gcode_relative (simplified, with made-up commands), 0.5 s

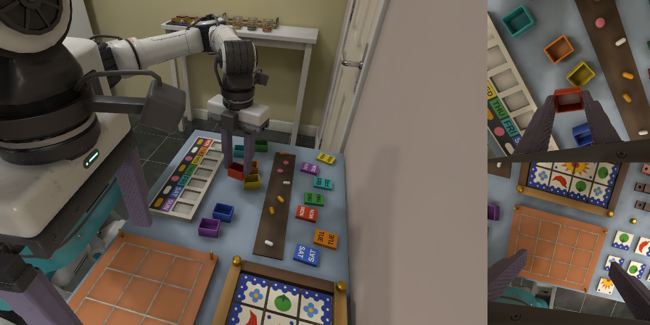R 318 -209 223, 0 0 -100, 0 -100 0, 128. L 397 169 74, 2 -2 -100, 93 -35 2, 42. Base. Camera 474 -357 504, -9 78 -62, 99 14 3

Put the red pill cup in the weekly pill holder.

T2 G91 G1 X-50.2 Y98.4 Z0.6 A-2.9 B-1.3 C8.8 S36.9
